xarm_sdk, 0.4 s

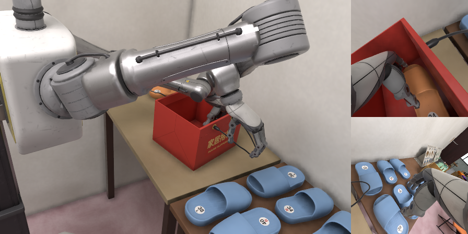R 551 -312 1039, 0 0 -100, 36 -93 0, 64, tips 12 11 134, 25 91 135, 7 91 135, -12 91 132. L 702 -31 872, -27 -15 -95, -94 -15 29, 73, tips 9 10 133, 16 -111 135, 7 -47 80, -11 -43 71. Base. Camera -97 -794 1619, 51 66 -55, 82 -56 9
right.set_servo_cartesian([551.1, -311.9, 1039.2, -179.8, 0.0, 21.0])
right.set_gripper_position(524)
right.move_thumb(12.1, 10.9, 133.8)
right.move_index(25.1, 91.2, 135.4)
right.move_middle(6.7, 90.9, 135.2)
right.move_ring(-11.6, 91.5, 131.6)
left.set_servo_cartesian([702.4, -31.4, 871.6, 162.9, -5.6, -79.0])
left.set_gripper_position(599)
left.move_thumb(8.8, 10.0, 132.8)
left.move_index(16.0, -111.2, 134.5)
left.move_middle(7.1, -47.3, 79.8)
left.move_ring(-10.8, -43.4, 71.2)
base.move(0.0, 0.0, 0.0)

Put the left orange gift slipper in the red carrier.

right.set_servo_cartesian([551.0, -311.8, 1039.3, -179.8, 0.0, 21.0])
right.set_gripper_position(526)
right.move_thumb(11.9, 10.8, 133.8)
right.move_index(24.9, 90.8, 135.4)
right.move_middle(6.6, 90.8, 135.2)
right.move_ring(-11.5, 91.4, 131.6)
left.set_servo_cartesian([702.9, -31.9, 959.6, 162.8, -5.5, -79.1])
left.move_thumb(8.3, 10.3, 133.5)
left.move_index(16.0, -112.2, 134.5)
left.move_middle(7.1, -47.3, 79.9)
left.move_ring(-10.8, -43.5, 70.5)
base.move(-0.1, -0.1, 0.0)
